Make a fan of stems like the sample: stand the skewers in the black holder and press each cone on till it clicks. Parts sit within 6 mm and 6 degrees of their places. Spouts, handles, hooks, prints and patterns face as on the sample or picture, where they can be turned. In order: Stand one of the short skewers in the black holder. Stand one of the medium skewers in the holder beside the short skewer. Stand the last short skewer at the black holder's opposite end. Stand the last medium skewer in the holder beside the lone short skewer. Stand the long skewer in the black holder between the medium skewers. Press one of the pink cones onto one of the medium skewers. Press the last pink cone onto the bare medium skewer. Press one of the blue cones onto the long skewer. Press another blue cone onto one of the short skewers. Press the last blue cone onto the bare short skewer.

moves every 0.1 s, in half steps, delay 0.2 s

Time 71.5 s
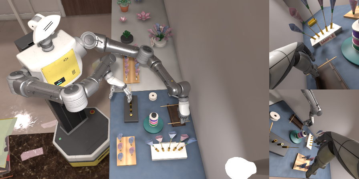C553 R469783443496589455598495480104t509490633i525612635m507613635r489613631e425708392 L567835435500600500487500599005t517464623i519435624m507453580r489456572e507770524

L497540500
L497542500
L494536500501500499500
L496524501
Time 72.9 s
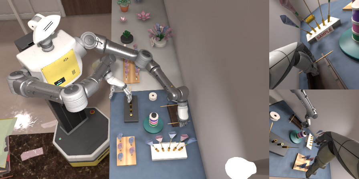C553 R469783443496589455598495480104t509490633i525612635m507613635r489613631e425708392 L567847435500600500487500599000t518460623i519439624m507453580r489456572e505775520

Lt500497499i500502499r500500499
Lt500496498i500502498m500500498r500500497
Lt501494499m500500497
Lm500500496r500500497
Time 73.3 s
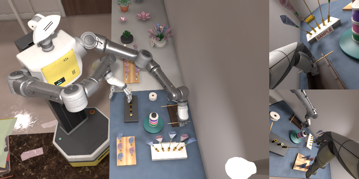C553 R469783443496589455598495480104t509490633i525612635m507613635r489613631e425708392 L567847435500600500487500599000t518459623i519442624m507453580r489456571e505775520

Li500503499m500500497r500500497
Lt500497499m500500497r500499497
L497492500
L497476500
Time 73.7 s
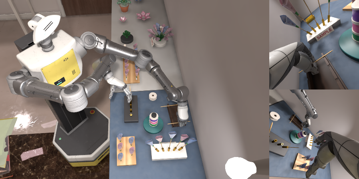C553 R469783443496589455598495480104t509490633i525612635m507613635r489613631e425708392 L567847435500600500487500599000t518457623i519441624m507453576r489456567e505775520

L496462501
L494472500
L494488500
L497496500
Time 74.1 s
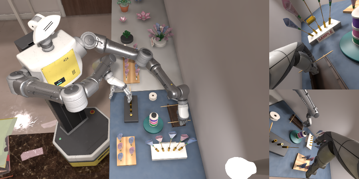C553 R470783443496589455598495480104t509490633i525612635m507613635r489613631e425708392 L567842435501600500487500599000t518457623i519441624m507453574r489455566e506774522

hold
L496496501
L489488511499500504500
L480482522494498508500e502488528
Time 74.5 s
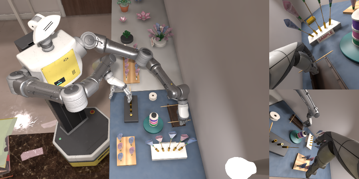C553 R470783443496589455598495480104t509490633i525612635m507613635r489613631e425708392 L567842435500600500487500599000t518457623i519441624m507453574r489455566e506773522

L464476538490498518500e498490549
L451472553487498527500
L443472559485496531500
L441470557487496532500
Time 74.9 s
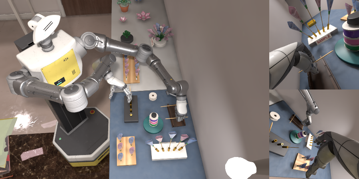C553 R470783443496589455598495480104t509490633i525612635m507613635r489613631e425708392 L562839440493600496486503599000t518457623i519441624m507453574r489455566e506771530

L440472553488496534500
L441472549488496537500
L443474542488496537500
L443474536490496538500
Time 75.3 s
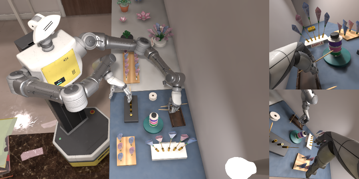C553 R469783443496589455598495480104t509490633i525612635m507613635r489613631e425708392 L548832453468594485481509598000t518457623i519441624m507453574r489455566e503771546

L440474530491496537500t499497499i501504498e488498531
L440476525491496537500t499497499
L440476522494496537500t499497499
L440478516494496537500t499497499
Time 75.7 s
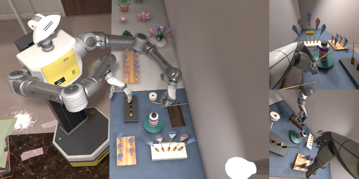C553 R470783443495589455598495480104t509490633i525612635m507613635r489613631e425708392 L535826460445581477475510596000t518457623i519441624m507453574r489455566e499770557

L439478509494494537500t499497499
L436480503495492535500t499497499
L434482498497492537500t499497499
L435482493497492537500t499497499
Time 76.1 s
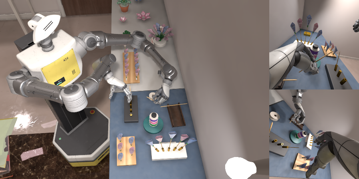C553 R470783443495589455598495480104t509490633i525612635m507613635r489613631e425708392 L521821463427562471468506595000t518457623i519441624m507453574r489455566e496770564

L432484488498492535500t499497499e487508515
L431486483498492535500t499497499e486510514
L430488479498490535500t499497499e484514513
L425490475500488534500t499497499
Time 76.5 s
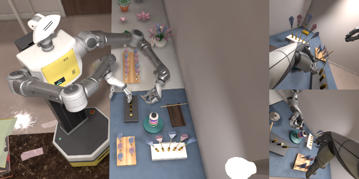C553 R469783443495589455598495480104t509490633i525612635m507613635r489613631e425708392 L506817461415540466462497592000t518457623i519441624m507453574r489455566e492772569

L423492469501488533500t499497499
L427494468501488530500t499497499
L440498472501490524500t499497499e476536504
L456498478500494517500t499497499
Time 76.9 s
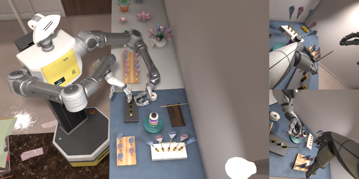C553 R469783443495589455598495480104t509490633i525612635m507613635r489613631e425708392 L490815455411518458456486589000t518457623i519441624m507453574r489455566e488774573

L476498487500496508500t499497499
Lt499497499
Lt499497499
Lt499497499
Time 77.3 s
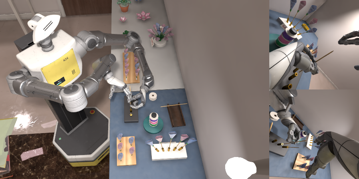C553 R469783443496589455598495480104t509490633i525612635m507613635r489613631e425708392 L483814451411508454454481587000t518457623i519441624m507453574r489455566e485779573

L496500501t499497499
L496508501501500499500t499497499
L497516503503500497500t499497499
L497518503t499497499
L497518503t499497499
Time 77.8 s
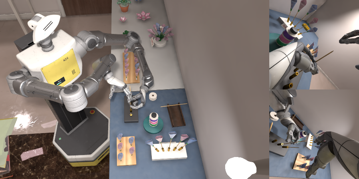C553 R469783443496589455598495480104t509490633i525612635m507613635r489613631e425708392 L483816451412509454453481586000t518457623i519441624m507453574r489455566e484779574

L496522504t499497499
L497528506t499497499
L497530506t499497499
L497526506t499497499
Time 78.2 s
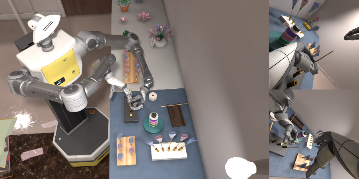C553 R469783443496589455598495480104t509490633i525612635m507613635r489613631e425708392 L482821452412510454453480586000t518457623i519441624m507453574r489455566e483782573

L496516504t499497499
Lt499497499
Lt499497499
Lt499497499
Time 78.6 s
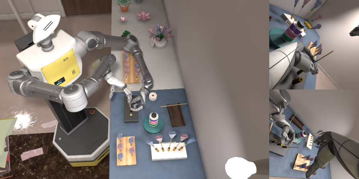C553 R470783443496589455598495480104t509490633i525612635m507613635r489613631e425708392 L482826453412510454453480586000t518457623i519441624m507453574r489455566e481786572

Lt499498499i500503498
Lt500499500i500501500
Lt500501500i500499500
hold
Lt500501500i500499500
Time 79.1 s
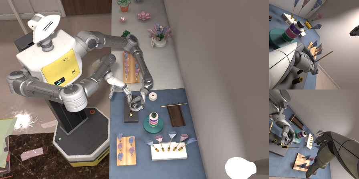C553 R469783443496589455598495480104t509490633i525612635m507613635r489613631e425708392 L482826453412510454453480586000t518458623i519441624m507453574r489455566e481785572

Lt500501500i500499500
Lt500503500i500497500
Lt499506500i499494500m500500502r500500502
Lt499505499i499496499r500501504
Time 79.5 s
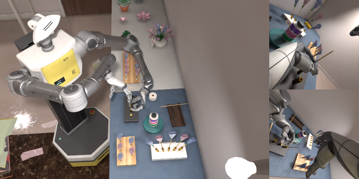C553 R469783443496589455598495480104t509490633i525612635m507613635r489613631e425708392 L482826453412510454453480586000t518459623i519439624m507453574r489455566e481785572

Lm500500505r500501504
Lm499500502r500501503
Lm499500502r500500502
L500498500m500500502
